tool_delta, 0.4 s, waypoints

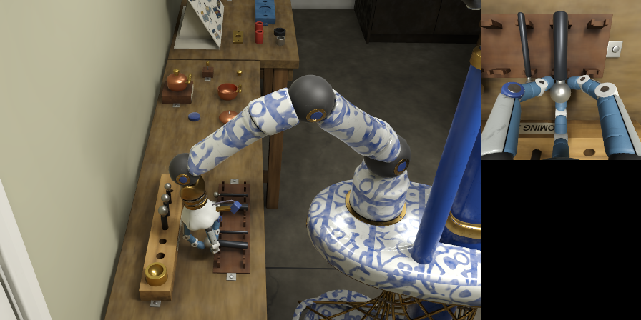R -69 1030 920, 19 98 0, -50 10 -86, 24, tips 0 -20 147, 16 10 146, -18 10 146. Base. Camera 1060, 1 63 77, 100 -1 0

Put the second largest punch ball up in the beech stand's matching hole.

R508495456491485500483t500503499i497498499m503498499 B500500500
